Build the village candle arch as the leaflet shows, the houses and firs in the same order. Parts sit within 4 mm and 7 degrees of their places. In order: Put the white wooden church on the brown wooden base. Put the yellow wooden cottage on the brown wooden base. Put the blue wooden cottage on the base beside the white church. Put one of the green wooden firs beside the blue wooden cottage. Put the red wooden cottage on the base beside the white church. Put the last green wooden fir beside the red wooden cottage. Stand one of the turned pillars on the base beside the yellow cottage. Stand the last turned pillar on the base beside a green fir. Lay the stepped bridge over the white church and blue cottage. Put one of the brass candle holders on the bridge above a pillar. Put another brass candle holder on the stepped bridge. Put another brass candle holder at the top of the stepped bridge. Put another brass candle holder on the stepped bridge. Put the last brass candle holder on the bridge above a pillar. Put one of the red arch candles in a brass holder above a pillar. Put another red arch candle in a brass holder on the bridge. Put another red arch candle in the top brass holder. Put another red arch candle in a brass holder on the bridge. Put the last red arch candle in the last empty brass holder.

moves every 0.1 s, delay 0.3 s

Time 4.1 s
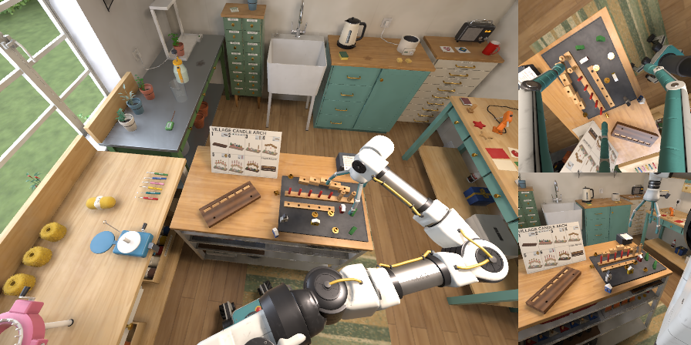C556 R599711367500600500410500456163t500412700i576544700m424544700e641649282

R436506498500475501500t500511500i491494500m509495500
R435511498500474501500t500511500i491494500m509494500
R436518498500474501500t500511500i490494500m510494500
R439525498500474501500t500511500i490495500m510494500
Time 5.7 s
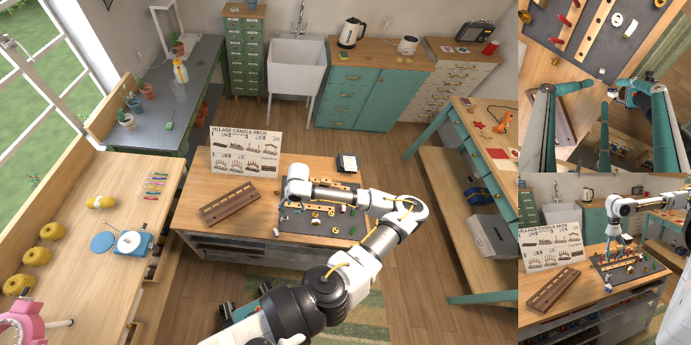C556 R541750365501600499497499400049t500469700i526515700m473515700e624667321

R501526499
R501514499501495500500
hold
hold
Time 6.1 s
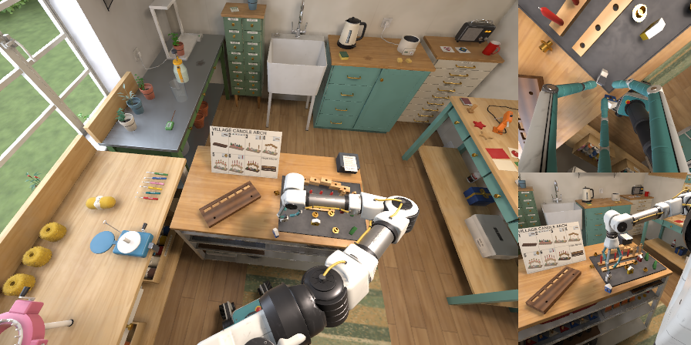C556 R540766365500600499519499402038t500474699i521512699m478512699e621672323

hold
hold
hold
R502501499
hold
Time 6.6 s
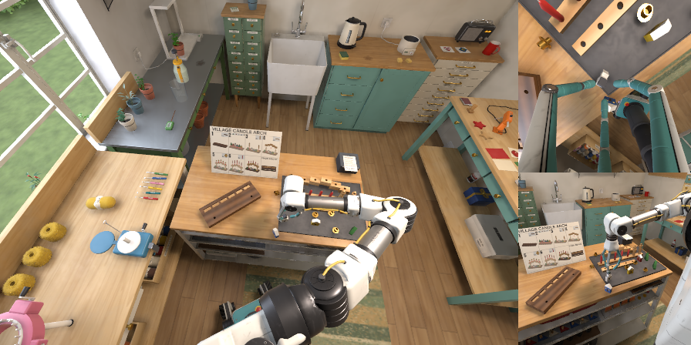C556 R540768365500600500521500402041t500473700i523514700m476514700e621674323

hold
R502511499
R502520499500501501500
R502533499
R502540499
R502540499
R502534499
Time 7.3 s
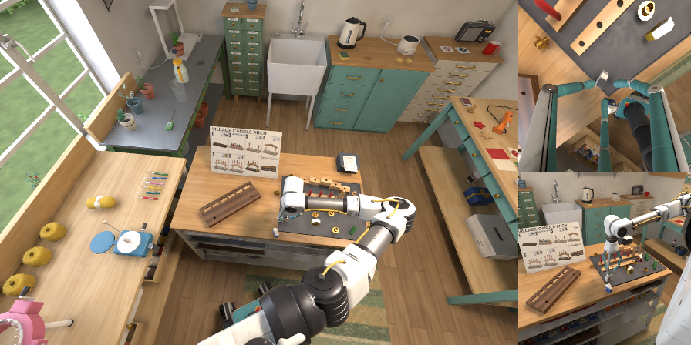C556 R540771365500600500521500402041t500473700i523514700m476514700e621674323

R502522499
hold
hold
hold
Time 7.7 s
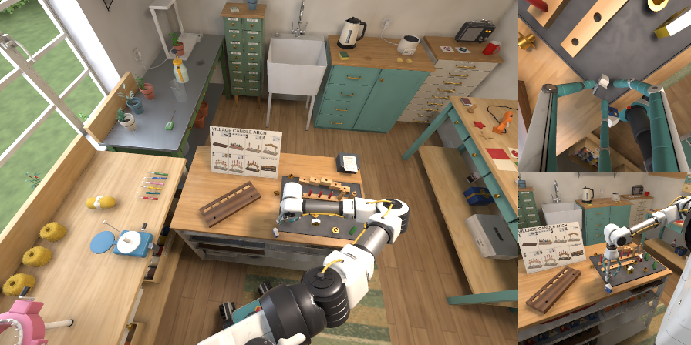C556 R540782365500600500520500402041t500473700i523514700m476514700e619679324

hold
Rt500507500i489493500m511494500
hold
Ri490494500m510494500
hold
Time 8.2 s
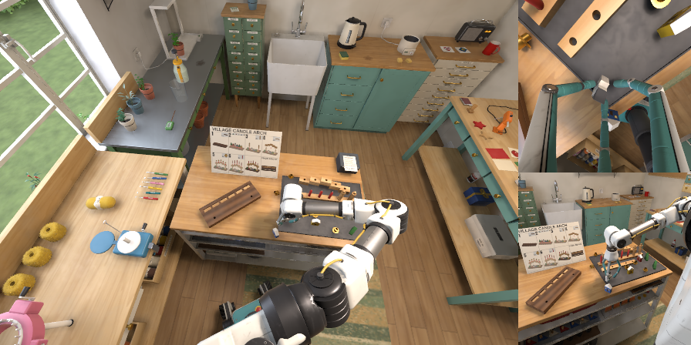C556 R540784365500600500520500402041t500473700i523513700m477513700e619680324

Rt500503499i497498499m503498499
Rt500504499i496498499m504497499
Rt500506498i496497498m504496498
Rt500506498m504496498
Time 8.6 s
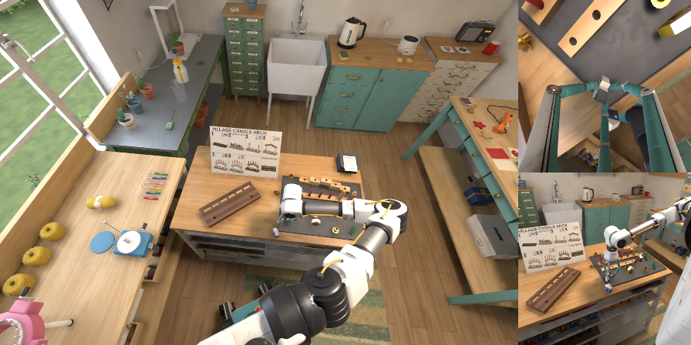C556 R540784365499600500520500402021t500478700i512507700m487508700e619680324

Rt500507498i498496498m503496498
Ri499496498
Rt500507499i500495499m501495499
hold
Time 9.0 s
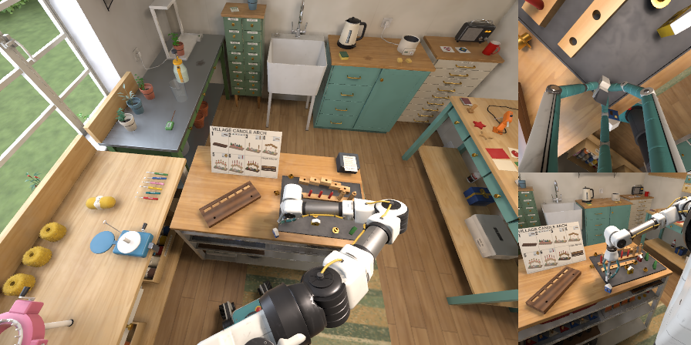C556 R540784365499600500520500402017t500480699i510507699m490507699e619680324

hold
hold
R501494500
R499487501500499500500
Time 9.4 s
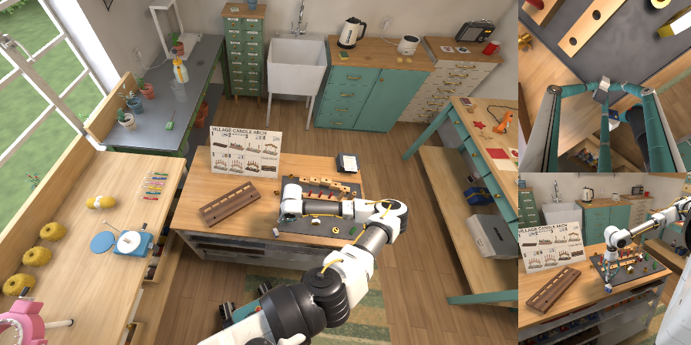C556 R540784365499600500520500402017t500480700i511507699m490507699e619680324

R490478505500497500500
R479473510500495500500
R463474517500493500500
R451477524500492499500e459513536
R442482528500492499500e449516541
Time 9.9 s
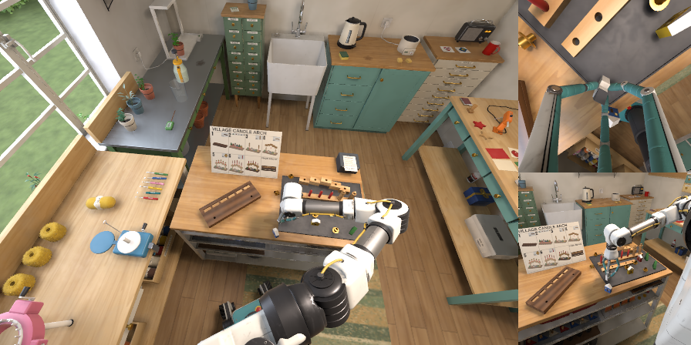C556 R539781365500600500521500402017t500480700i511507699m490507699e619679324

R438486531500491499500e441515543
R436491531500491500500
R436494531501491500500
R436496531501491500500
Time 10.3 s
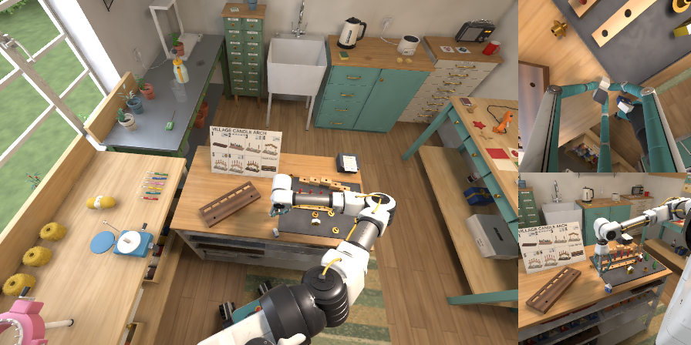C556 R526773372500600500529500404017t500480700i511507699m490507699e609682333

R435497531501491501500
R435498531501491501500
R435500531501491501500
R436501531501491500500
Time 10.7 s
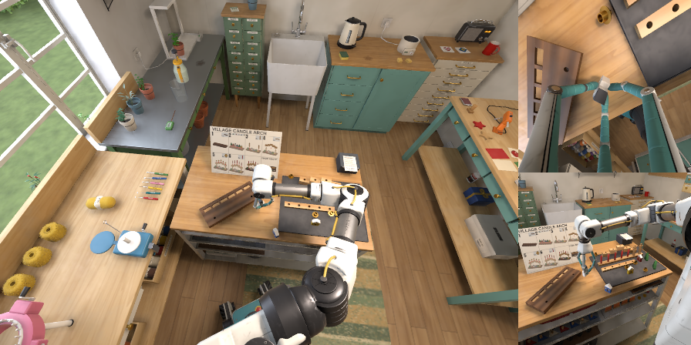C556 R506771382500600500538500408017t500480700i511507699m490507699e591686344

R438504530501491500500
R443507527501491500500
R452512523501492500500
R467515516
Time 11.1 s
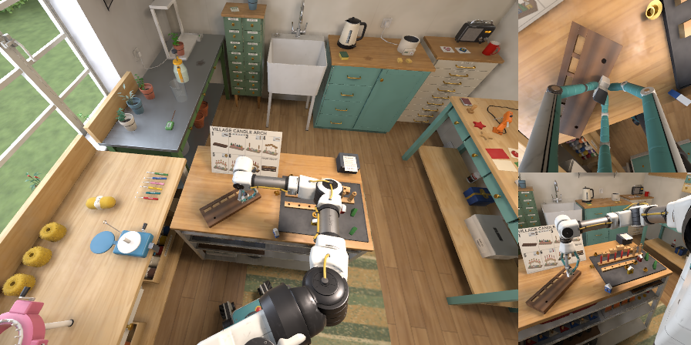C556 R485770392500600500547500412017t500480700i511506699m490507699e570689351

R481517509501496501500
R492513504501498501500
hold
hold
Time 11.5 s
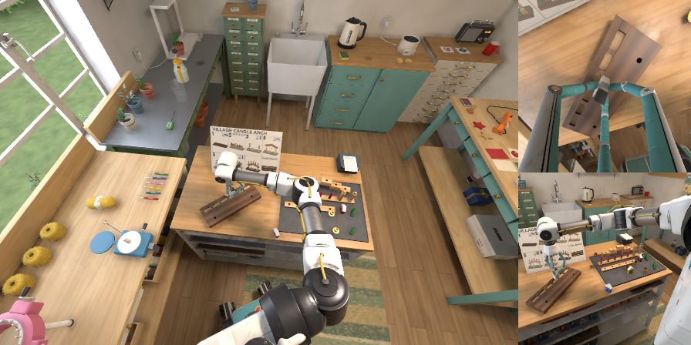C557 R469773400501600500555499416017t500480700i511506699m490507699e550690354

hold
hold
R502501499
R503502499
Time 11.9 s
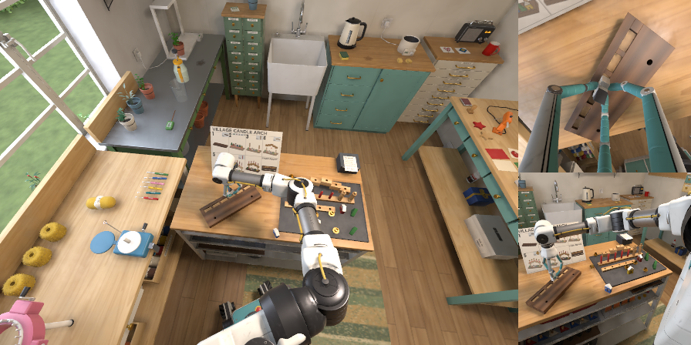C556 R466776401500600500556500417017t500480700i511506699m490507699e547691353

R504504499500501502500
R505505499500502503500
R504506499
R503507498
R502508498
R502509499
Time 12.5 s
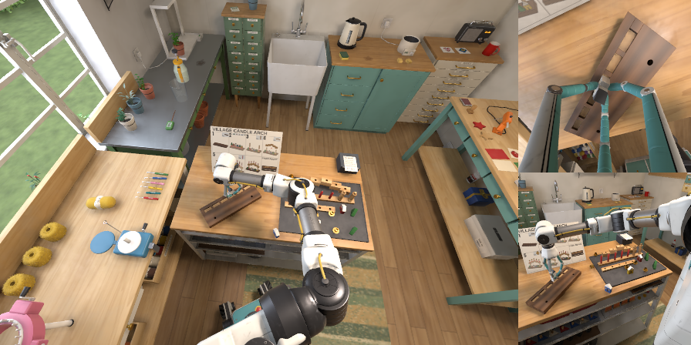C556 R467777401499600500556501417017t500480700i511506699m490507699e549692353

R502508499
R502508499
hold
hold
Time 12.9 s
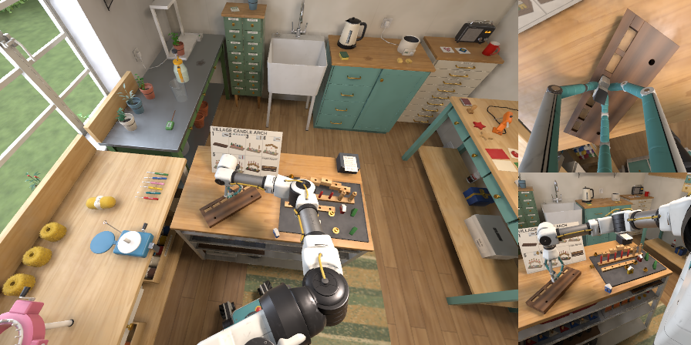C556 R467780401498600500555502416017t500480700i511506699m490507699e549693353

hold
Rt500501500i500500501m499500501
Rt500501500i500500501m499500500
Rt500499500i501500500
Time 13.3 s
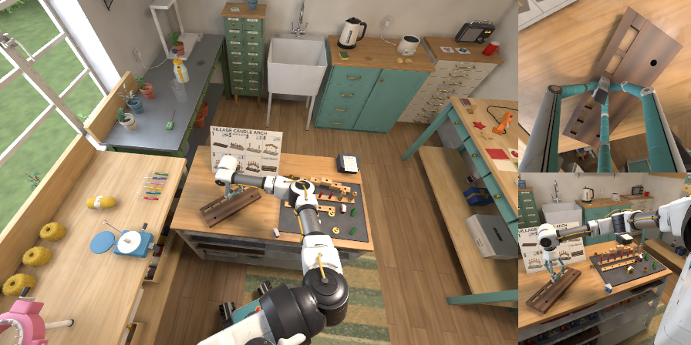C556 R467781401498600500555502416017t500480700i511506699m490507699e549694352

R502500499i501500499m499500499
R501494499t500499500i502501499m498501500
R501484499t500498500i503501500m497501500
R501469500t500495499i506503500m494503500
R504457499500501500500t500493499i510505500m490505500e499478508
R516451494500504500500t500496499m491505500
R531452489500507500500t500499500
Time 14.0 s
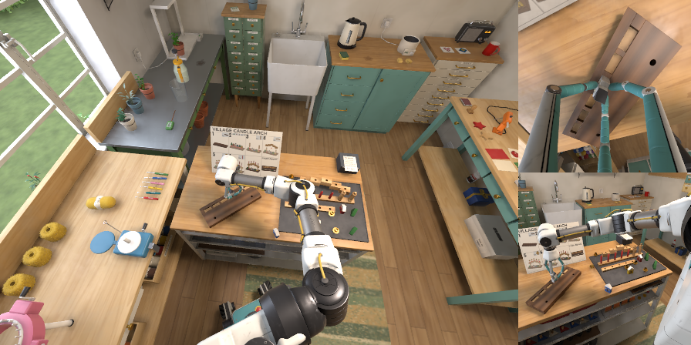C557 R467780401498600500555502416023t500477700i513508699m487508699e549693352

R549465482500510500500t500501500
R563479478499511500500t500501500
R571493475499511500500
R574498474499511499500
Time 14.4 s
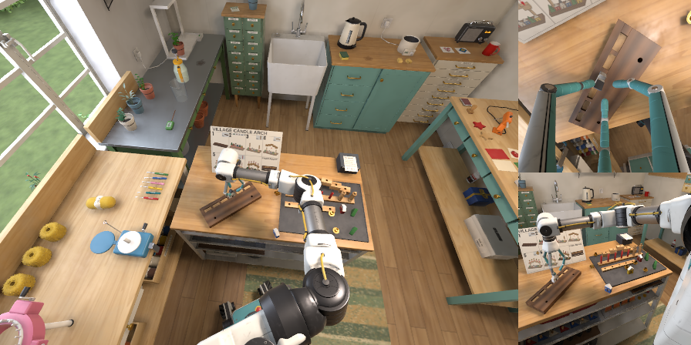C557 R470766400498600501552502415041t500471699i522513699m477513699e556687354

R574500473499511499500
R573500473499512499500
R573501473499512500500
R573501473499512500500
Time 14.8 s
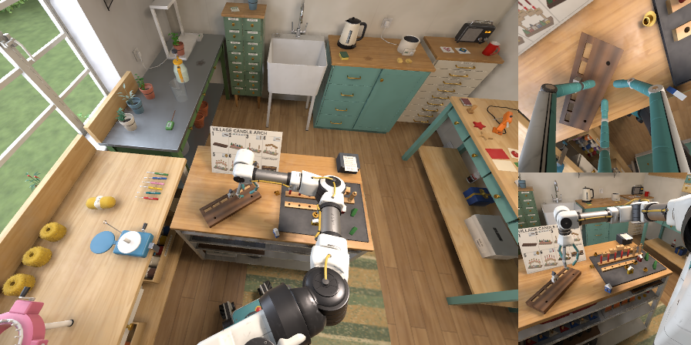C556 R490761393498600501542502409041t500472699i523513699m477514699e577685351

R574501473499511500500i501501500
R574501473499511499500
R574501473499511499500
R573501473499511499500
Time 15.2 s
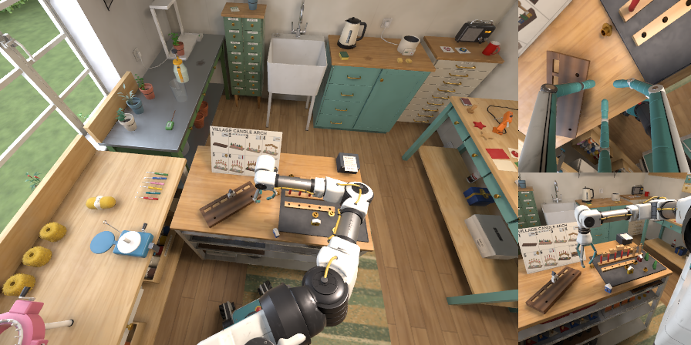C556 R512760385498600501529502404041t500472699i523513699m477514699e598682342

R573501474499511500500
R574501473499511500500
R574501473500511500500
R574501473500511499500
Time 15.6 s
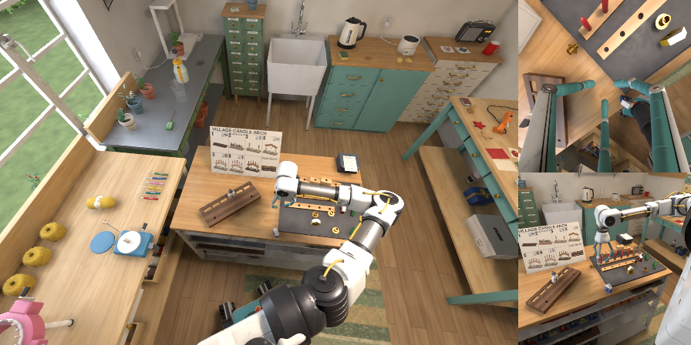C556 R535760377499600501518501402042t500472699i524514699m477514699e616675328

R573505474500511499500
R570510475499511499500
R560522479499511500500
R547532483500510500500
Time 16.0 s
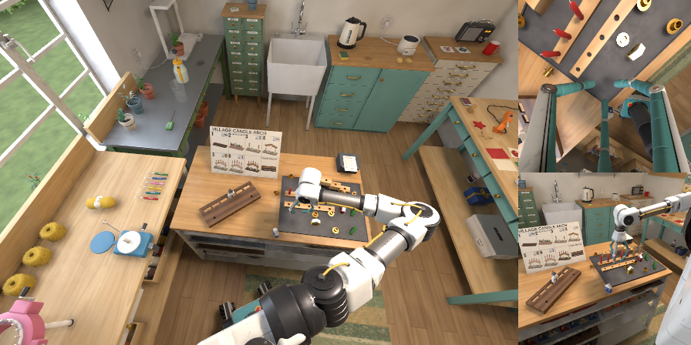C556 R558761369499600501506501400042t500472699i524514699m477514699e630664312

R530535489500508500500
R517531494500505499500
R508521497500503499500
hold
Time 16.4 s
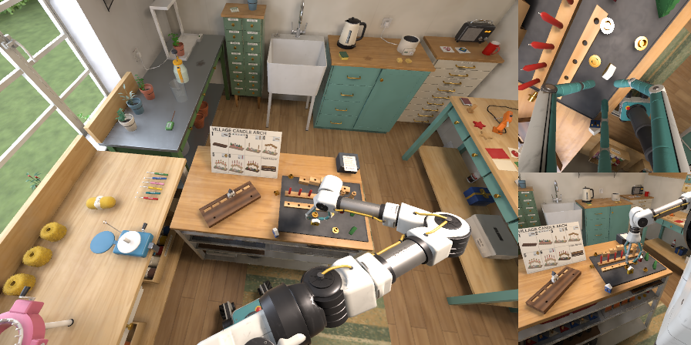C556 R577765362499600500494500400042t500472699i524514699m477514699e636654300

hold
hold
hold
hold
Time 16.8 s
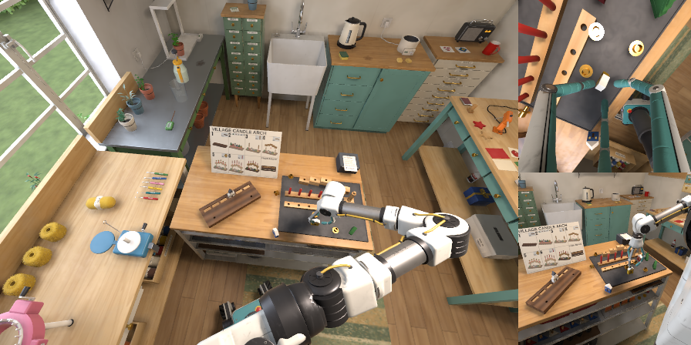C556 R581773361500600500489500401042t500472699i524514699m477514699e636654300

hold
hold
R500501499
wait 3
R501508499500501501500
R501515499
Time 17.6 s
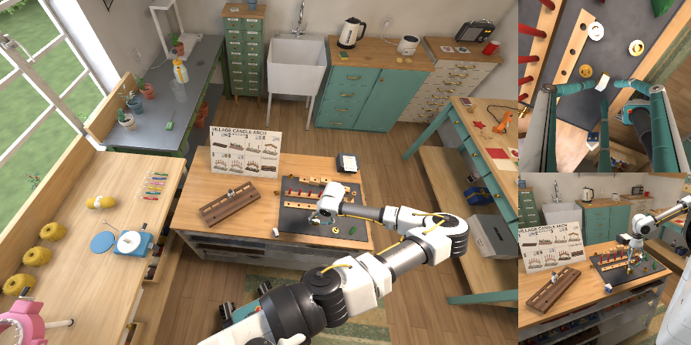C556 R581773361500600500489500401042t500472699i524514699m477514699e636654301

R502523499
R502528499
R502527499
R501523498
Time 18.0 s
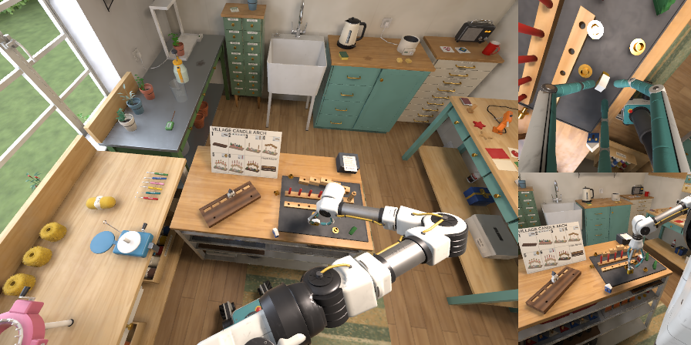C556 R581776361500600500488500401042t500472699i524514699m477514699e636655301

R501515499
hold
hold
hold
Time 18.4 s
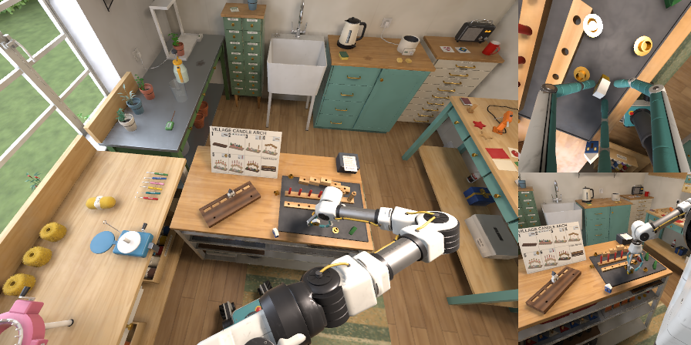C556 R581783361500600500488500401042t500472699i524514699m477514699e634658304

hold
Rt500508500i490494501m510494501
hold
Ri490494500m510494500
hold
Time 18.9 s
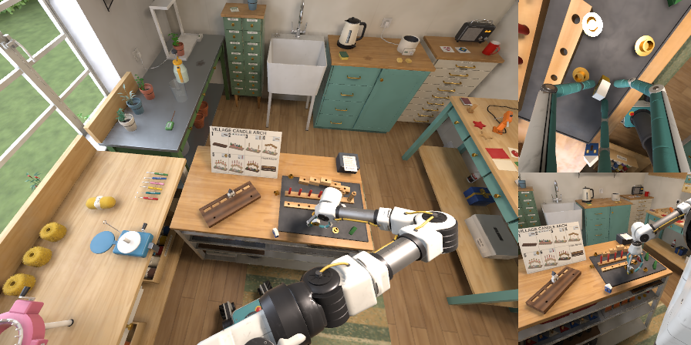C556 R581785361500600500488500401042t500472699i524514699m477514699e634659304

Rt500502500i496498499m503498499
Rt500503500i495497499m504497499
Rt500504500i494496499m505496499
Rt500505500i495495500m505495499
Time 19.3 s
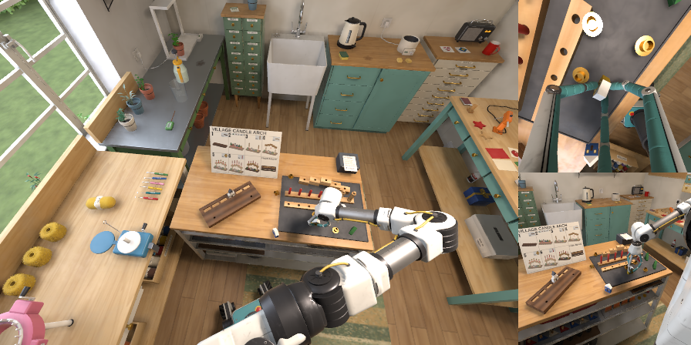C556 R581785361500600500488500401021t500479700i513508700m487508700e634659304

Rt500506499i496495500
Rt500507498i499495499m502495499
Rt500508497i501496499m500496499
hold
hold
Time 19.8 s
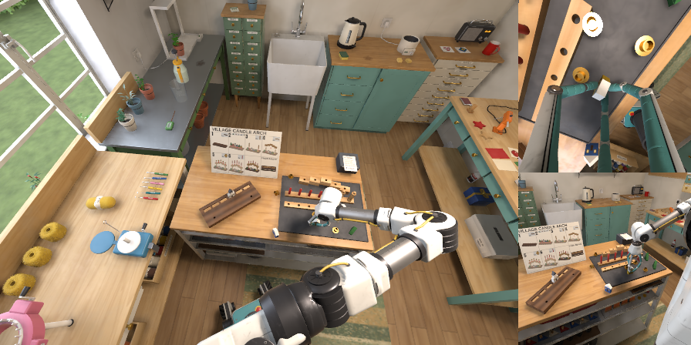C556 R581784361500600500488500401016t500479701i509506700m490506700e634659304

hold
R500494500
R497487500500499500500
R485479502500497500500
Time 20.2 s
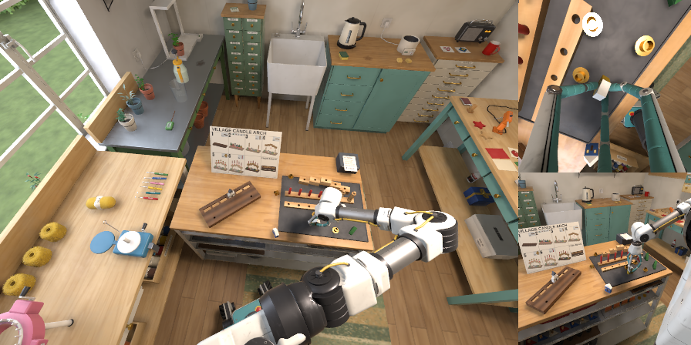C556 R581785361500600500488500401017t500480700i510507700m490507700e634659304

R470477503500495500500
R453478506500493500500
R439481508500491500500
R431485508500490500500
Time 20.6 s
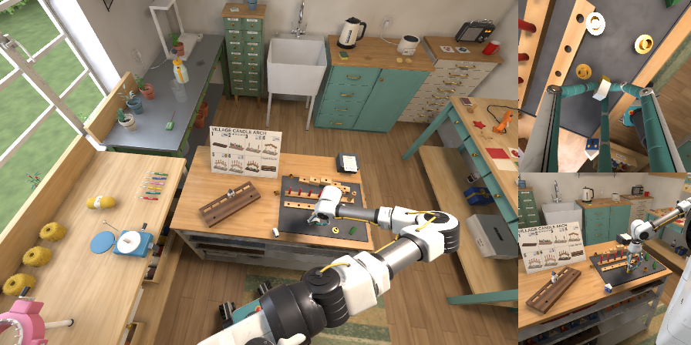C556 R579780361500600500489500401017t500480700i510507700m490507700e634658304

R427488509500490500500e469536545
R427491509500490500500e463535548
R426493509500490500500e458535549
R426495509500490500500e453533549
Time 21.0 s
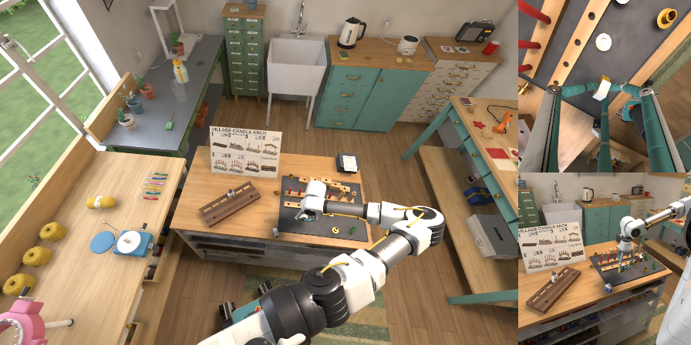C556 R560774363500600500499500400017t500480700i510507700m490507700e631664310

R426496509500490500500e447532549
R426497509500490500500
R426497509500489500500
R426498509500490501500
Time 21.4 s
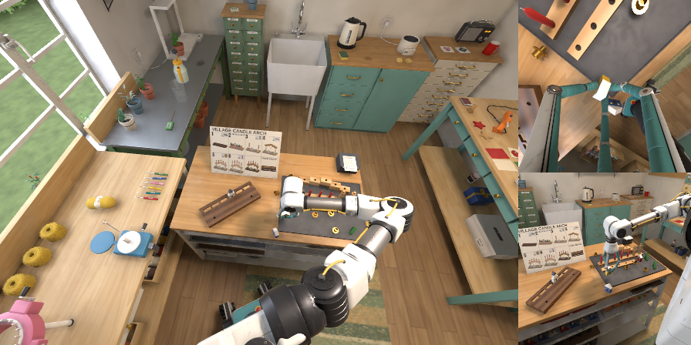C556 R536772366500600500510500400017t500480700i510507700m490507700e620675324

R426498509501490501500
R426499508501490501500
R426499508501490500500
R426500509501490500500
